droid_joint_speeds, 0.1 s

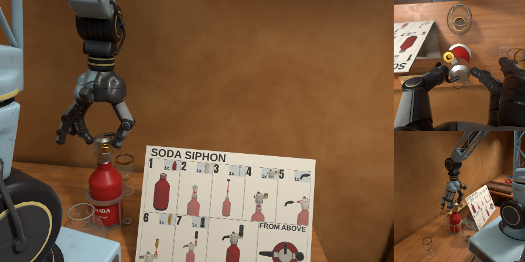R joints 13 5 25 134 -1 46 -84, 456 82 268, -7 0 -100, -12 99 1, 50, tips 0 -37 176, 30 96 176, 0 36 178, -30 96 175. Torso joints 522. Camera -153 -309 632, 88 22 -43, 27 -96 7

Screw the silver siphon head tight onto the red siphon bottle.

[0.01, -0.24, 0.01, 0.23, 0.11, -0.29, -0.08, 0.61, 0.000, 0.063, 0.000, 0.000, 0.015, -0.007, 0.000, -0.058, -0.001, 0.000, 0.025, -0.007, 0.000]
